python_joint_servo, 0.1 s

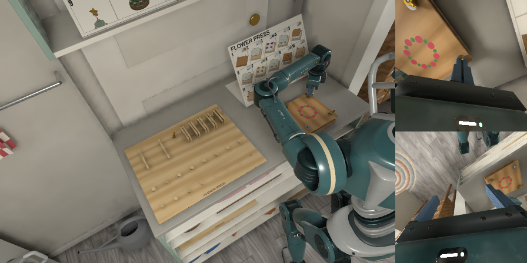R joints 156 51 -111 117 -41 101 -117, 286 -205 322, 0 0 -100, 0 100 0, 110. L joints 91 11 -88 77 -89 92 125, 498 3 77, -1 0 -100, 86 -51 -1, 2. Torso joints 344. Base. Camera -301 538 980, 62 0 -79, -15 -98 -12
right.servo_j([2.715, 0.894, -1.942, 2.042, -0.715, 1.768, -2.040])
right.gripper.move(0.110)
left.servo_j([1.582, 0.194, -1.534, 1.338, -1.558, 1.611, 2.186])
left.gripper.move(0.002)
torso.move(0.344)
base.move(0.000, 0.000, 0.000)

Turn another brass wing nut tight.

right.servo_j([2.715, 0.893, -1.942, 2.042, -0.715, 1.768, -2.041])
left.servo_j([1.581, 0.198, -1.533, 1.346, -1.567, 1.607, 1.676])
left.gripper.move(0.001)
